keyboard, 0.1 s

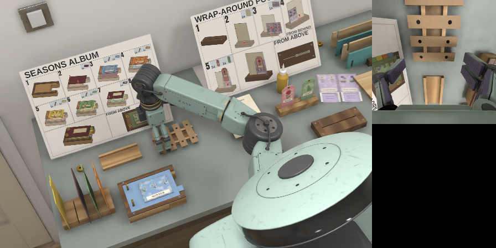R -206 1286 1063, 0 100 0, 35 0 -94, 111. Base. Camera 1337, -7 76 65, 100 9 0

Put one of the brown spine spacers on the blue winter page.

> f3
